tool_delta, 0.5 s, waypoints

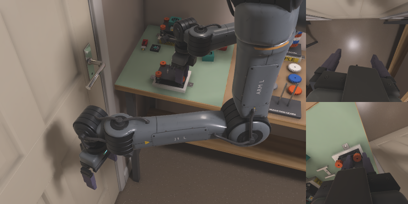R 108 789 884, 0 100 0, -50 0 -87, 34. L -146 782 475, 0 100 0, 47 0 88, 94. Base. Camera 852, 0 72 69, 100 0 0

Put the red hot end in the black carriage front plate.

R490494472500500479496 L500500501 B500500500
